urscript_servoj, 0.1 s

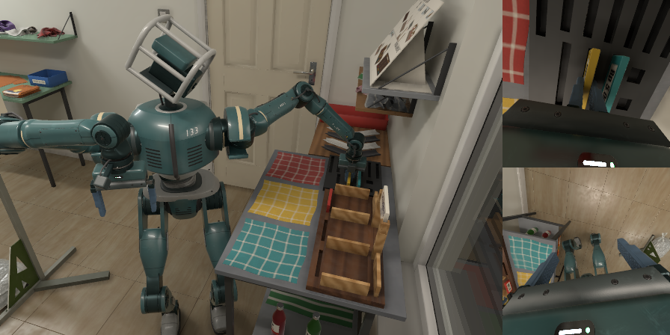R joints 122 32 -94 101 -61 98 -110, 403 -105 1101, 0 0 -100, 0 -100 0, 110. L joints 65 128 -116 77 -72 51 -84, -67 732 801, -17 9 -98, 45 89 1, 11. Torso joints 342. Base. Camera 1103 71 1629, -84 16 -52, 17 99 2
servoj([2.1215, 0.5600, -1.6364, 1.7567, -1.0688, 1.7068, -1.9256]) # right
rq_move(0) # right
servoj([1.1393, 2.2341, -2.0289, 1.3390, -1.2643, 0.8975, -1.4668]) # left
rq_move(229) # left
set_torso([0.342])
set_base([0.000, 0.000, 0.0000])

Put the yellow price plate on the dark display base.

servoj([1.1342, 2.2457, -2.0104, 1.3471, -1.2703, 0.9109, -1.4663]) # left
rq_move(255) # left
set_base([0.000, 0.000, 0.0003])
